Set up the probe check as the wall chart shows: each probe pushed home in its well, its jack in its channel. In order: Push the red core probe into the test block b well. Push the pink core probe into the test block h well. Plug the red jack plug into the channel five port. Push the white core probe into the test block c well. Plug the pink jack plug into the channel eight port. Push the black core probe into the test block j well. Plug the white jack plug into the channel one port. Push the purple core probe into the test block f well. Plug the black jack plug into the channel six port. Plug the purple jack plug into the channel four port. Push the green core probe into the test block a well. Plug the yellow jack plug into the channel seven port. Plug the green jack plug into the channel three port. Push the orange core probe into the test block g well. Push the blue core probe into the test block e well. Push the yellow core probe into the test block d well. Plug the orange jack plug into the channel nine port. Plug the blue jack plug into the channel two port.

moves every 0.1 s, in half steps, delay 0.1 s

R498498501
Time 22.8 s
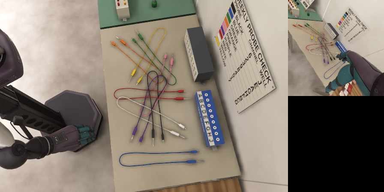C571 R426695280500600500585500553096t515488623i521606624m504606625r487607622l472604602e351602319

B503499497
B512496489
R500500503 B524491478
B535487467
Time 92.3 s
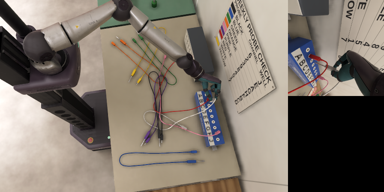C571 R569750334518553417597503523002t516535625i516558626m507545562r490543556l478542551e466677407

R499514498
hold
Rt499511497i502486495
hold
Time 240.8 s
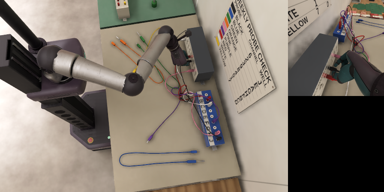C571 R546774399549582529516524404007t514533623i515565626m507544566r490541559l478540554e475706335

R453422443504524499500r500500503l500500502
R447418425507538499500t500499501m500500502r500500502l500500502
R445418406510554497500m500500502r500500502
R442420393512564496500m500500502r500500502e472464438
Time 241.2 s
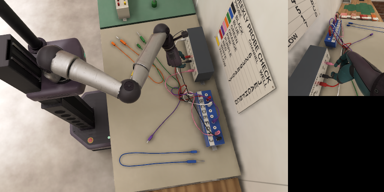C571 R538761389553581524502527404009t515530624i515564625m507543572r490540563l478540557e472702326

R442430386509572495500m500500502r500500502l500500501
R442438383506576495500
R442454383502580496500
R444464382500584497500l501499501
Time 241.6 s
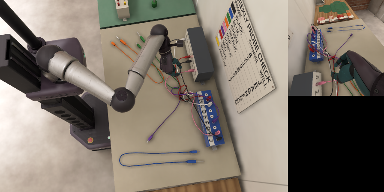C571 R529750369562579505465533412009t515530624i515564625m507543574r490540566l478540559e467696316

R444478382497586500500
R446488382495588504500
R449500382493590508500
R450510384493590511500e487326513
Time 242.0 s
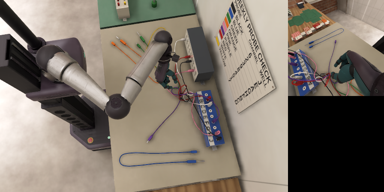C571 R519746346554579471424531443009t515530624i515564625m507543574r490540566l479539560e462693308

R453522384494592515500e493274559
R454526382495596516500e497324558
R458536378498600517500e498430530
R460558384503596520500e508516504
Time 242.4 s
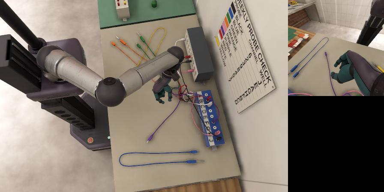C571 R511751329529581448404523482009t515530624i515564625m507543574r490540566l479539560e461668313

R463578387506592524500
R464590391507588525500
R467594402508578524500
R471592416508566519500
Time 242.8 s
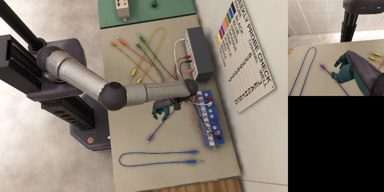C571 R504764310488583446407509534009t515530624i515564625m507543574r490540566l479539560e462675312

R476582440505548514500
R483570462503530508500
R491552482501516504500
R495534494
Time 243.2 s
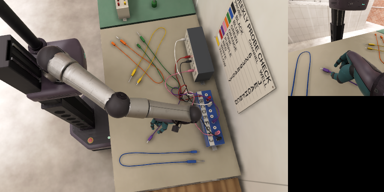C571 R500778300467583456420500560009t515530624i515564625m507543574r490540566l479539560e464695310

hold
R498506501
hold
hold
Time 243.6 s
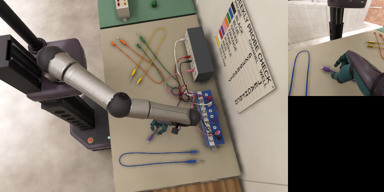C571 R500781300467583456420500560009t515530624i515564625m507543574r490540566l479539560e464698311

hold
R491502495t501497500i500502500
R482506486500502500500
R469514473t500498500
R464522467500504500500
R468528472
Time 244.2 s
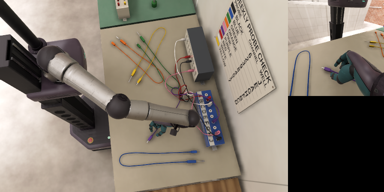C571 R497782297466583456421500561012t515527624i515566625m507543574r490540566l479539560e462698308

R478532482
R487528493
R492522496
R496512498
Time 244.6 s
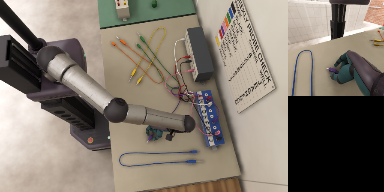C571 R493788294466583456421500562012t515527624i515566625m507543574r490540566l479539560e461700306

hold
hold
hold
Rt500506500i500496500
hold
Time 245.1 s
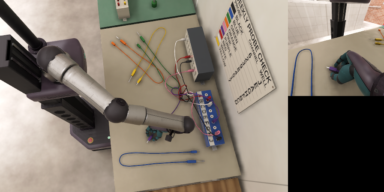C571 R493789293466583456421500562012t515528624i515566625m507543574r490540566l479539560e461701307

Rt500506500i500496500
Rt499505500i500496500
Rt499505500i500496500
Rt500505500i501496500
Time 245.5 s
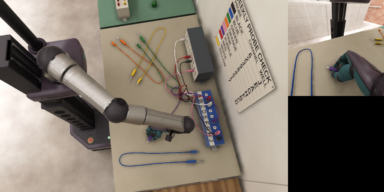C571 R493789293466583456421500562003t515534625i515561625m507543574r490540566l479539560e461701307

Rt500504499
Rt501510496i502490497m500500498r500500498l500501498
Rt501516493i502484493m500500497r500500497l500500497
Rt501510496i501490496m500500497
